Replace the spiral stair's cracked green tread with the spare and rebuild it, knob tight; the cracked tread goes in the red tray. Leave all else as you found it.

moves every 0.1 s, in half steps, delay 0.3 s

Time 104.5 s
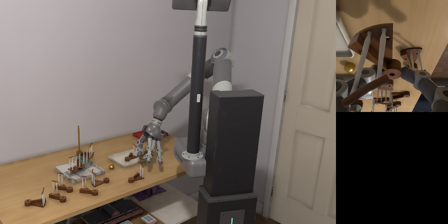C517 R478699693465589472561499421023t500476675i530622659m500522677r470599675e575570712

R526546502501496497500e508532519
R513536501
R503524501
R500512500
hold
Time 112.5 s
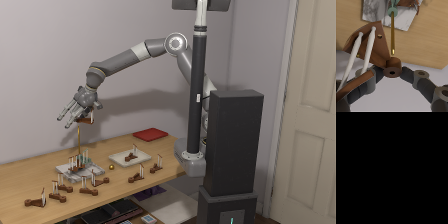C517 R395646687461588525443498418021t500476675i530594676m500520677r470596676e514549663

Ri500514493
Ri500514492
Ri500514492
Ri500513491
Ri500513491
Ri500511491
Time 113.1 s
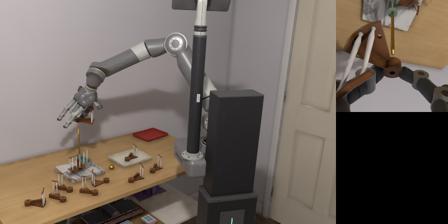C517 R395646686461588525443498418020t500476675i530607669m500520677r470595676e514549663

Ri500508493
hold
hold
R511496509
R525496522
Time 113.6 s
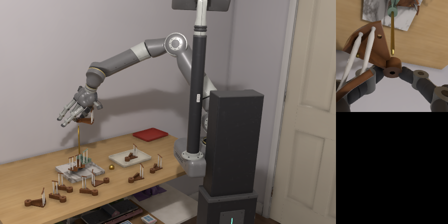C517 R395646686461588525443498418020t500476675i530624657m500519677r470595676e514549663

R540504541
R550518556
R557530573
R563538586
R564544592500504500500
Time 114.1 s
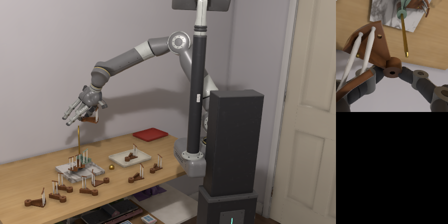C517 R401646693461588526442498418019t500476675i530625656m500519677r470595676e518547664

R562546591499508498500
R561548589499512498500
R561550589500516500500
R561550589500520500500
R559550588499524498500
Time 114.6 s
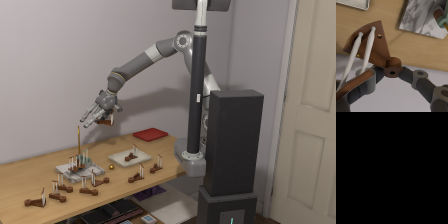C517 R418658717462589527439498420019t500477675i530625656m500519677r470595676e525546672

R559554588499530498500
R557554587499534498500
R554554584499536498500
R553554585500538500500
R553556585500538500500
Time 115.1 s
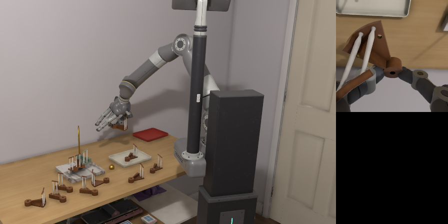C517 R434672742470589533423497437018t500477675i530625656m500518676r470595676e525550680

R554560584499538498500
R553562582499534498500
R551564582500528500500
R548564578500522500500
R545564571502518499500
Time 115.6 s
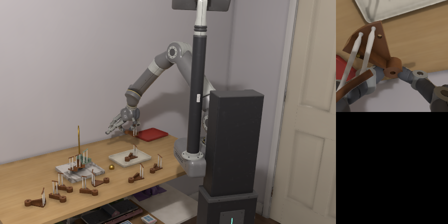C517 R449689765484590540405497468018t500477675i530625656m500518676r470595676e518560688

R538562559502514499500
R529558546501508502500
R521552531501506502500
R513546520
R503534508
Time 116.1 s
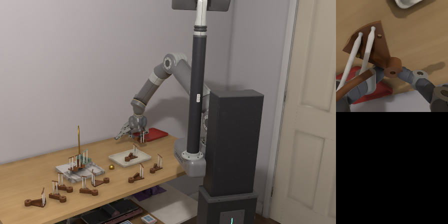C517 R461706784492591542401498486018t500477675i530625656m500518676r470595676e514575700

R500524500
R500510500
hold
hold
Rt500515494m500476489
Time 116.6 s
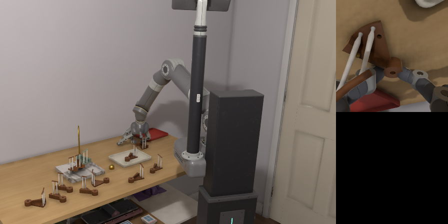C517 R464716788492590542401497487018t500477674i530625656m500518676r470595676e512583704

Rt500505498m500491497
Rt500499500m500501500
Rt500498500m500502500
Rt500497500m500502500
R502498499t500496500m500503500
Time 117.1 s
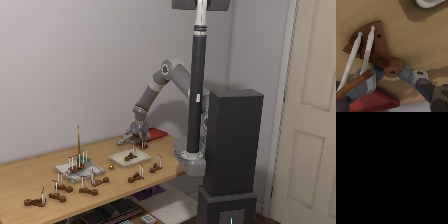C517 R464716788492590542401497487019t500476674i530625656m500519677r470595676e512583704

R502484499t500485501m500515500r500514492
R502464499t500485501i500500501m500516500r500517491
R500438490t500491501m500511501r500517490
R504418478r500515490
R507408454500498500500r500513490
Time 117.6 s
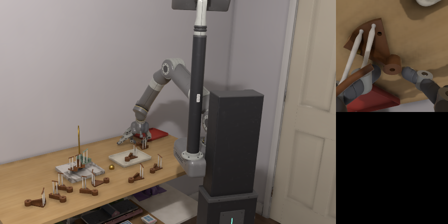C517 R464714788492590542401497487038t500467675i530625656m500529677r470601673e512582704

R512406432502496499500r500510492
R512412414502494499500r500506495
R511422406501494497500
R509430400501494497500
R506436392501492497500
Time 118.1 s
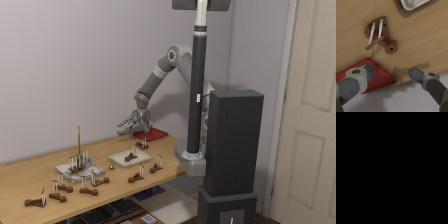C517 R466691776491590544401497485052t500461676i530625657m500537678r470622659e519564693

R501442388501492497500
R496446387502490499500
R486452386502490499500
R478454385502490499500
R464458387502488499500
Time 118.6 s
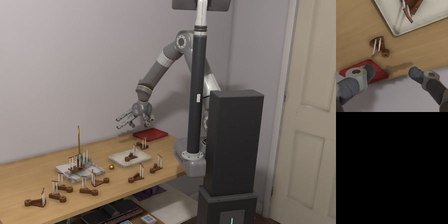C517 R467673747488589545403498477052t500461676i530625657m500537678r470625657e527544670

R455462390502488499500
R444468396501490497500
R431474402502492499500
R417480406502494499500
R408484415502494499500
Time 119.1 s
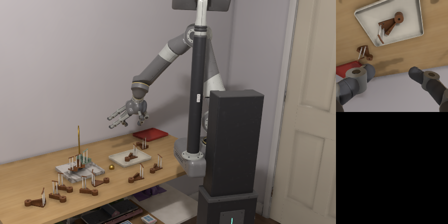C517 R459661717483587546406499467052t500461676i530625657m500537678r470625657e536536652

R401492425502494499500
R396500433500496500500
R392508440500496500500
R389516447
R391530453
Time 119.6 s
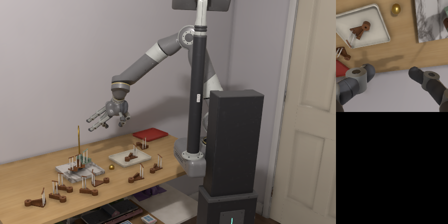C517 R435656693482587546408501462052t500461676i530625657m500537678r470625657e528538647

R395544460
R412558470
R435568479
R462564490
R483550497
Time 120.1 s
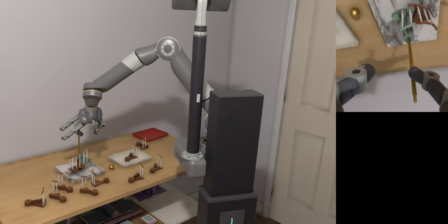C517 R405665680482587546408501461052t500461676i530625657m500537678r470625657e504551647

R496526501
hold
R502500499
hold
R501502502t500504500m500496500
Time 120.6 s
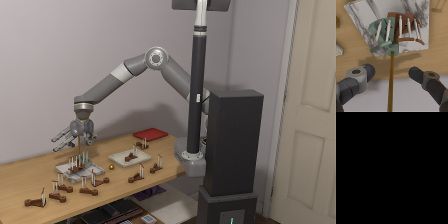C517 R397677678481587546408501461052t500461676i530625657m500537678r470625657e492562647

R498510508t500505500m500495500
R494520516m500495500
R487536528499500503500t500505500m500495500
R487552535t500505500m500495500
R490560531t500505500m500495500
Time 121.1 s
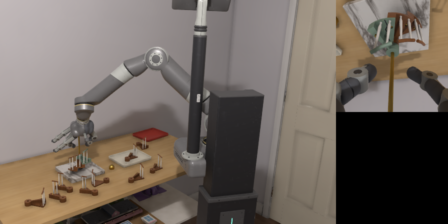C517 R397679679481587546408501460045t500465676i530625657m500533678r470625657e492562647

R492558520t500505500m500495500
R497546507t500505500m500495500
R501530502t500504500m500495500
R502514499t500504500m500495500
Rt500501500m500498499
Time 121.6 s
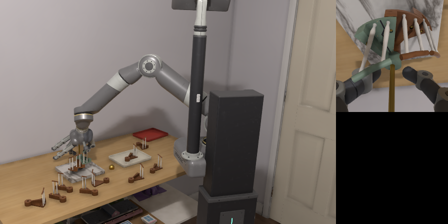C517 R394694686480587546408500461031t500471676i530625657m500526678r470625657e486571650

Rt500508497i500498502m500485494r500497503
Rt500517494i500494505m500472488r500493506
Rt500523491i500491507m500464483r500493506
Ri500492506r500492506
Rt500522491i500492506r500492506
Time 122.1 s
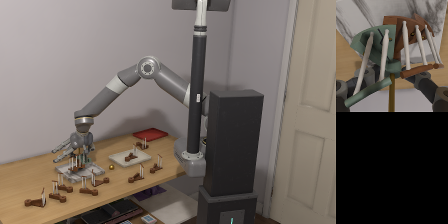C517 R394696686480587546408499460025t500475675i530624658m500523678r470624658e484573650

R500500500500498500500i500492505r500492506
R501498502496496501500i500492505r500492505
R501494502491494501500i500492505r500492505
R501482502i500492505r500492505
R501468502i500492505r500492505
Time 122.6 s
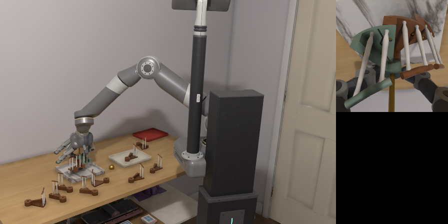C517 R394696686479587545409499460023t500476675i530610668m500523677r470611668e484573650

R502450499i500492504r500494503
R500432500
R500410500i500496502
R500394500i500497501r500497501e542458508
R500386500e542458505
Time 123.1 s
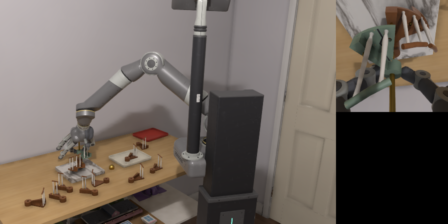C517 R394688686478588542409497458023t500476675i530599675m500523677r470599675e488568653

R501386502r500496501
R500396500
R500412500
R500436500
R500456500
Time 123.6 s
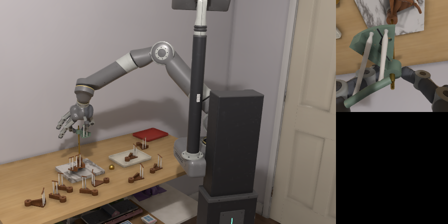C517 R394659686477588542410497457023t500476675i530595676m500523677r470595676e499557654

R500480500
hold
R501500502
hold
hold
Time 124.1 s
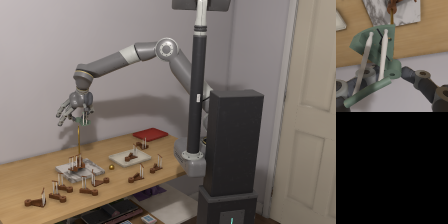C517 R394646686478588542409497458023t500476675i530595676m500523677r470594676e503553652

hold
Ri500513493r500511495
Ri500514493r500514493
Ri500514492r500514492
Ri500513491r500513491
Ri500513491r500513491
Ri500511491r500511492
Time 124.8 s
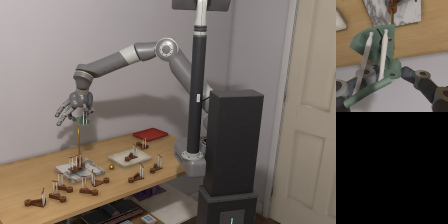C517 R394646686478588542409497458023t500476675i530604671m500523677r470603672e503553652

Ri500508494r500508494
Ri500507495r500506495
hold
hold
R508496512
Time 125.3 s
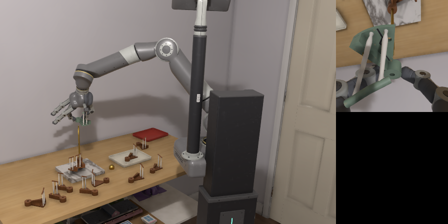C517 R394646686478588542409497458023t500476675i530621659m500523677r470620660e503553652

R517494529
R529502553
R539514572
R549526590
R556532600
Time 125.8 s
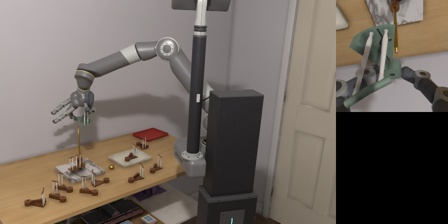C517 R396645689478588542409498458023t500476675i530625657m500523677r470624657e505552653

R558536603
R558538601
R558540601
R557540602499500498500
R557542602
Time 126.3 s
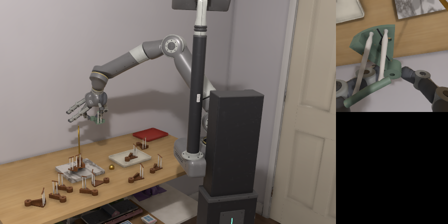C517 R409652713478588542409497458023t500476675i530625657m500523677r470624657e512550662

R555542603
R557542602
R558540601
R557542602
R557542602502500499500
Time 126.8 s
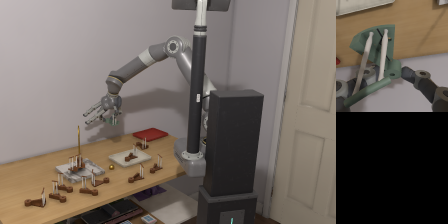C517 R425664741479589541409498458023t500476675i530625657m500523677r470624657e516553675

R556544600
R556544600
R558544601
R557544599
R556544600
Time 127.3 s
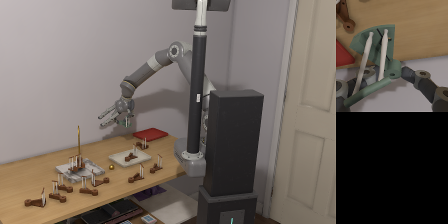C517 R440676770480589541409499458023t500476675i530625657m500523677r470624657e521560691

R557544602
R557544602502500499500
R556544600
R555544598
R556544597
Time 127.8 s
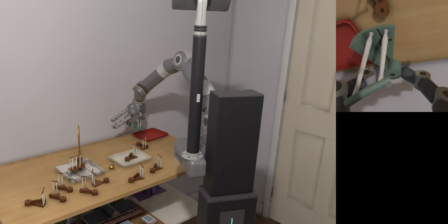C517 R456688797480589541409499457023t500476675i530625657m500523677r470624657e528575708

R549540587
R542534576
R530524555
R519516535
R510506518
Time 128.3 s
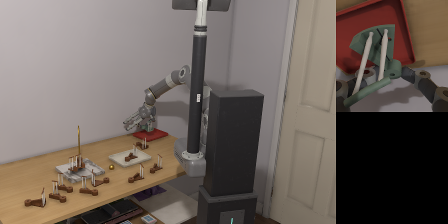C517 R471700824480589541409500458023t500476675i530625657m500522677r470624657e536596722

hold
hold
hold
hold
hold
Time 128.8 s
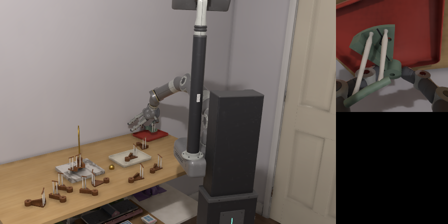C517 R476705833480589542410500457023t500476675i530625657m500523677r470624657e537606726

R500516500
R500532500
R498542501
R497542499
R499534498
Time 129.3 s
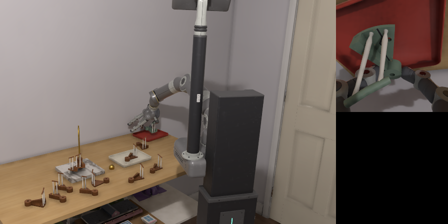C517 R476707833480589542409500457023t500476675i530625657m500523677r470624657e537607726

R500524500
hold
hold
R502504499
hold
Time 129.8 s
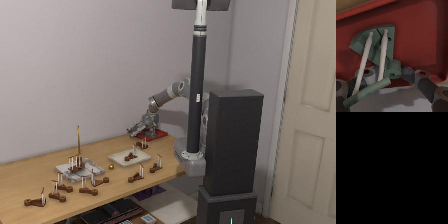C517 R475715833480589542409500458023t500476675i530625657m500523677r470624657e536613727

Rt500511496m500481493r500501499
Rt500499500i500501500m500499500r500499500
Rt500498500m500501500r500499500
Rt500498500m500502500r500500501
Rt500497500m500503500r500501500
Rt500491501m500508500
R500494500t500485501m500513500r500499501
R500476500t500483501m500511500r500502498
R499450496t500490500m500505500r500503497
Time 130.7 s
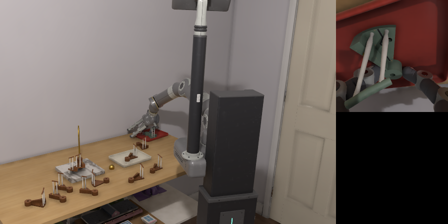C517 R475715833480588542410500457029t500474675i530625657m500526678r470624657e536613727

R499424488t500498500r500503497
R496412469i500499500r500504496
R491410441r500503497
R486422415r500505496
R483440396t500501500r500503497
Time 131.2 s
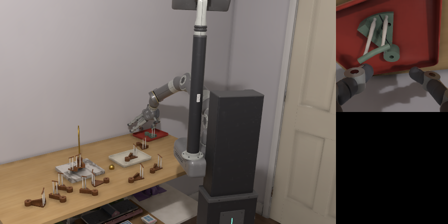C517 R475703831480588542409500457055t500459676i530625657m500537678r470621660e537605726

R479462384497502499500i500501500r500504496e494402441
R480478378497504499500r500501499e483414436
R481488387499516498500r500501499e457430430
R482496406499534498500
R482500423499546498500
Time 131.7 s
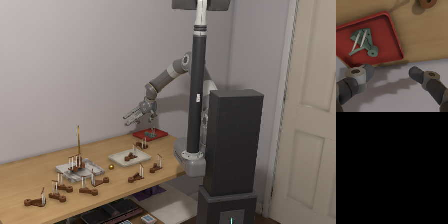C517 R471686805480588543409500458053t500460676i530626656m500537678r470624657e538575713

R486502440499556498500
R489502452499564498500
R488504457499572498500
R487504463501576497500
R486504466501576497500
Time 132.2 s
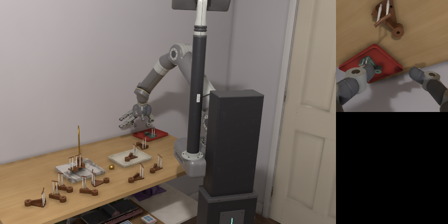C517 R468685783497588547400499496053t500461676i530625657m500537678r470625657e521562693

R488504467501578497500
R491506472501578497500
R490506475499578498500
R492506477499576498500
R493504478501576497500
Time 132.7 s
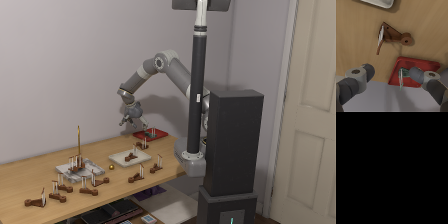C517 R466686773529588537423499563053t500461676i530625657m500537678r470625657e503571686

R493504478501576497500
R494506480499576498500
R497506481499578498500
R498506482497578499500
R498506482498576501500
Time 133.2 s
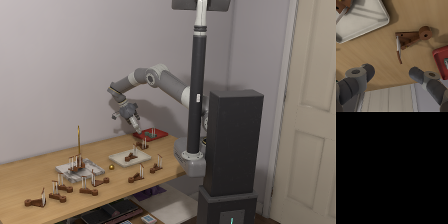C517 R464687766547588508485499599053t500461676i530625657m500537678r470625657e493590690

R499506481500576500500
R500506478497578499500
R500506478497578499500
R503506479497576499500
R503504476498576501500
